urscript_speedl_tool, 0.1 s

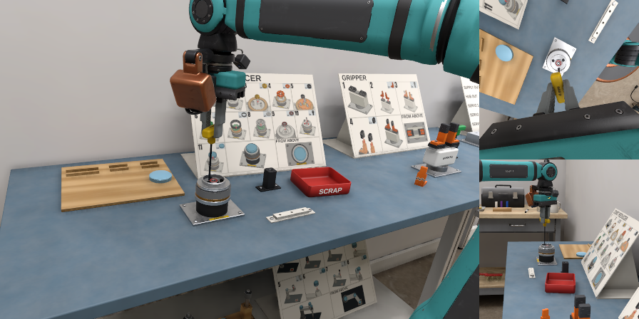R -39 210 677, 0 100 0, 92 0 -40, 17. Camera 1258, 3 37 93, 100 -8 0

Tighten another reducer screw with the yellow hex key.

speedl(in_tool([0.002, 0.003, 0.002, 0.02, 0.01, -1.70]), a=5)
rq_move(235)
